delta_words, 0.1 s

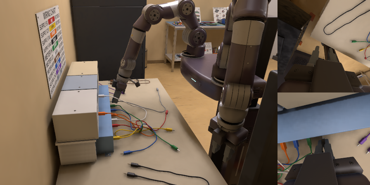R -125 565 1095, -33 94 -5, -16 0 99, 11. L 266 458 539, 7 98 19, -55 -12 82, 32. Base. Camera 1415, 1 43 90, 100 -1 0

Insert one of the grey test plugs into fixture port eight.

R left 8 near 2 tipaway 0 close 11 L right 0 tipaway 0
